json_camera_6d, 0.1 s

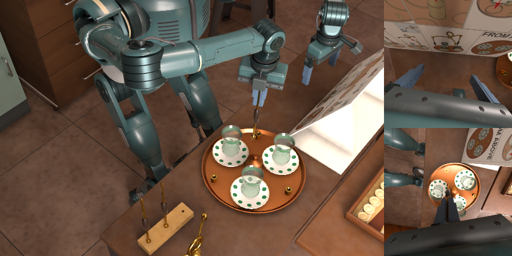R 171 -71 1225, 1 65 76, 95 23 -20, 5. L 380 -170 1427, 1 63 77, -77 50 -40, 110. Base. Camera 1119, -1 -64 -77
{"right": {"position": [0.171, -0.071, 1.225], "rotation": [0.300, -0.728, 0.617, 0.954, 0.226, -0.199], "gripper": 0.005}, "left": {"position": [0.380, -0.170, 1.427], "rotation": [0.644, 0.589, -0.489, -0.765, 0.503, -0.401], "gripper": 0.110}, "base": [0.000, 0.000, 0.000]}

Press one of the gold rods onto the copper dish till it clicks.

{"right": {"position": [0.187, -0.088, 1.260], "rotation": [0.334, -0.720, 0.609, 0.943, 0.252, -0.219], "gripper": 0.000}, "left": {"position": [0.380, -0.170, 1.427], "rotation": [0.644, 0.588, -0.489, -0.765, 0.503, -0.402], "gripper": 0.110}, "base": [0.000, 0.000, 0.000]}
